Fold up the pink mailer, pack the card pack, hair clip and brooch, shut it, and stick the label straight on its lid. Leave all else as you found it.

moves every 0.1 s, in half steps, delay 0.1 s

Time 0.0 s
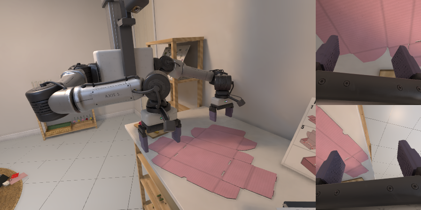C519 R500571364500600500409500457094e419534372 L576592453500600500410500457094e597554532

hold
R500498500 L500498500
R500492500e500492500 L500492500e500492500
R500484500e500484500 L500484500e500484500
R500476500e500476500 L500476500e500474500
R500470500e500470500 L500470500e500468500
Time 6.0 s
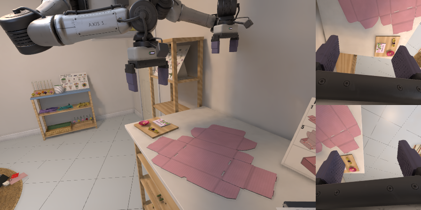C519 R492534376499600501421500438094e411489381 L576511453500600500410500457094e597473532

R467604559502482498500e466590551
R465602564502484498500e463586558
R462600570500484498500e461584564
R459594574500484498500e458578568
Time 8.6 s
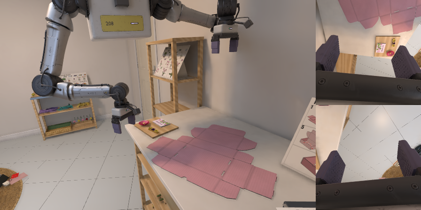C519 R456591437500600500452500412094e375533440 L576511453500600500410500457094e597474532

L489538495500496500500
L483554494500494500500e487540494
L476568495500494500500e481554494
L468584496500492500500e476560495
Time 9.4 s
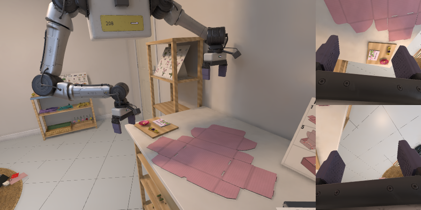C519 R456591437500600500452500412094e375533440 L562545453500600501415500447094e586498531

L412622532500486500500e425588526
L399620543500484500500e413584537
L388616552500484500500e402578545
L378608561500484502500e393570554
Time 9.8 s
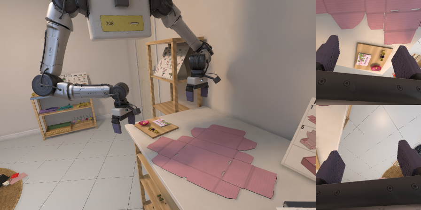C519 R456590437500600501452501412094e375533440 L544569460499600501421500438094e573512536

L372594568498482502500e384558561
L367580574498482500500e380544565
L365564577500482500500e376532567
L365548575500482500500e374518566
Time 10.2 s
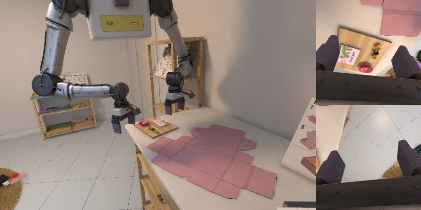C519 R456591437500600501452501412094e375533440 L512590477498600500431499427094e541526552

L369534574500482500500e374504564
L373520570500484500500e378492561
L382510565500484500500e387484556
L393500558500484498500e396476549
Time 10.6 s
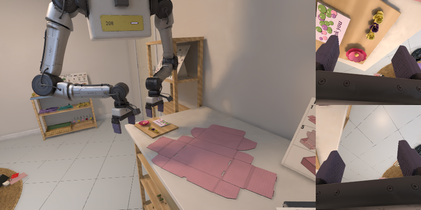C519 R456591437500600501452501412094e375533440 L484595492498600500441499419094e515526565

L406492550500486498500e407472542
L419488541500488498500e418470535
L432486533500490500500e430472528
L445486526500492500500e445474522
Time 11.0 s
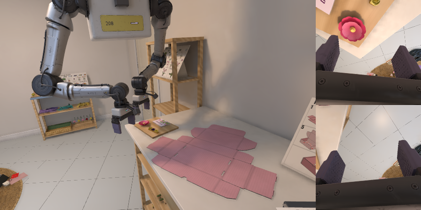C519 R456591437500600501452501412094e375533440 L466593501499600500449500414094e496519572

L460488520e460480516
L472490513500496500500
L487496507
hold
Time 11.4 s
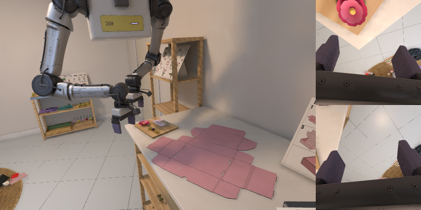C519 R456591437500600501452501412094e375533440 L460591504500600500452500412094e490516575

hold
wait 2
B501500503
B503500509
B506500516
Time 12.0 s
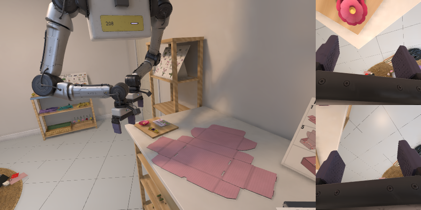C519 R456591437500600501452501412094e376533439 L460591504500600500452500412094e490516575

B510500524
B513500531
B515499538
B518499545
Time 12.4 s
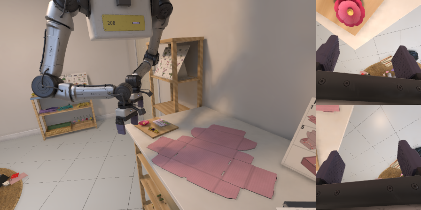C519 R463591433500600500459500409094e383533428 L461591500500600500459500409094e485516573

B521498551
B525496557
B527495562
B530494567
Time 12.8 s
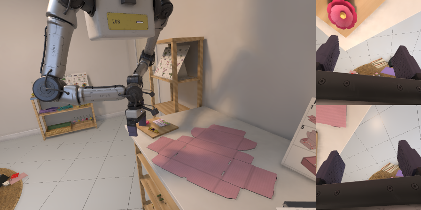C519 R476591427500600500474500403094e400533408 L464591493499600500474500403094e475516568

B532492572
B534489576
B535486578
B536483581
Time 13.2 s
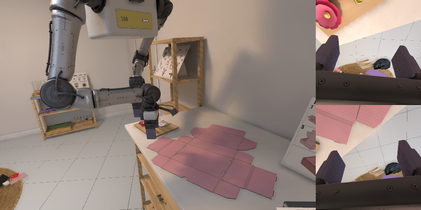C519 R495591419500600500496500400094e425533383 L469591481499600500496500400094e463516556

B536481583
B535479584
B533476584
B532474583
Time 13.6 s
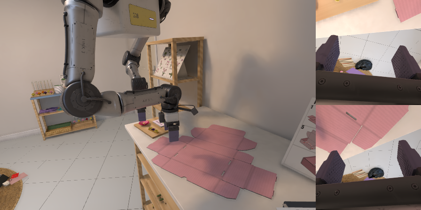C519 R515591413500600500521500402094e456533359 L474591466500600500521500402094e449516536

B530472583
B527471582
B525471580
B522471576
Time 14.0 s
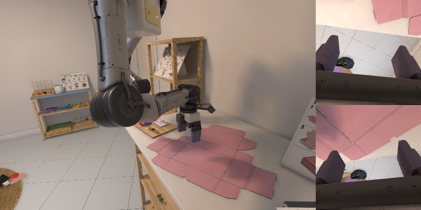C519 R532591409500600500545500411094e487533342 L479591450500600500545500411094e437516512

B518472572
B515473568
B513475563
B511477559
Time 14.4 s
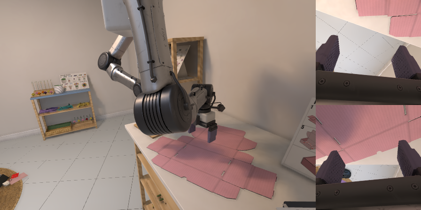C519 R543591408500600500563500422094e512533333 L483591437500600500563500422094e428516489

B508479553
B506481547
B505484540
B503487533
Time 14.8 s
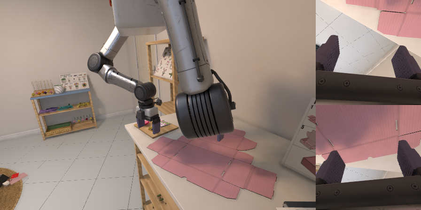C519 R549591408500600500574500433094e529533330 L485591428500600499574500433094e423516472

B502490526
B502493519
B501496512
hold
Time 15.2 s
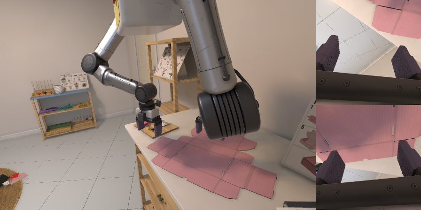C519 R552591409500600500579500438094e536533330 L487591424500600500579500438094e422516465

hold
hold
hold
hold
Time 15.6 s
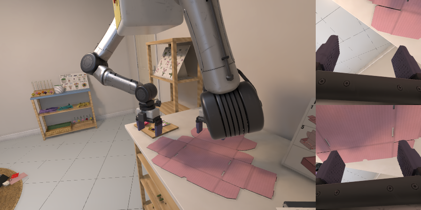C519 R552591409500600500579500439094e536533330 L487591424500600500579500439094e422516465

R500506500 L500506500500500500460
R498540500 L500532502500500500460
R496578500 L500562502500500500460
R496596502 L498574502
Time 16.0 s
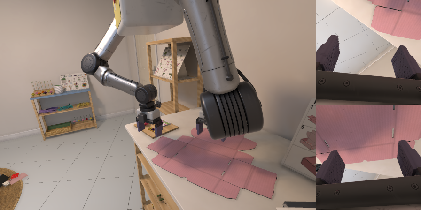C519 R552597409499600500579500438094e535534332 L487595424500600500579500439094e424518465

R498596502 L498576502500502500460
R498596500500502498500 L498576504500502500460e532526504
R498590500 L500570504500502500460e532524504
R500562500 L500542502500500500460e520514500
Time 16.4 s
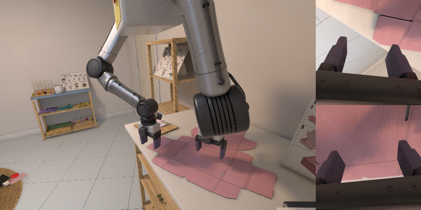C519 R551618409500600500578500438094e532537339 L486612424500600500578500438060e430523465

R502532500 L500514500500500500460
R500518500 L500500498500500500460
R498514500 L498500500500500500462
R498516500
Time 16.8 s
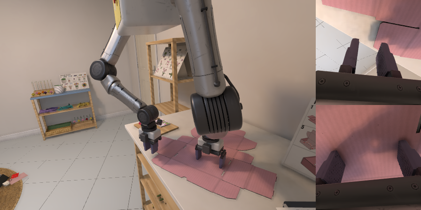C519 R551624409500600500578500438094e532537341 L486616424500600500578500438024e431524465

hold
L500498502
hold
hold
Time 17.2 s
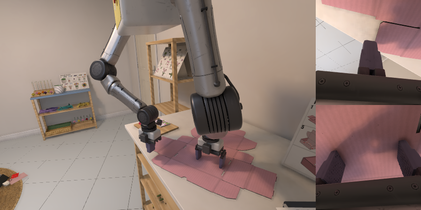C519 R551624409500600500578500438094e532537341 L486616424500600500578500438000e431524465

hold
L500498504
hold
L498500504
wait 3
L500526504
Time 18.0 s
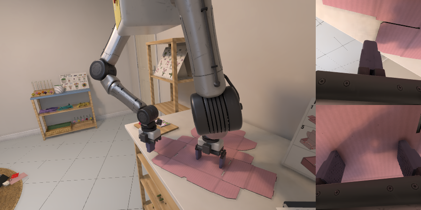C519 R551624409500600500578500438094e532537341 L486616424500600500578500438000e431524465

R498518500 L500548504
L500544504
L498526502
L506510497
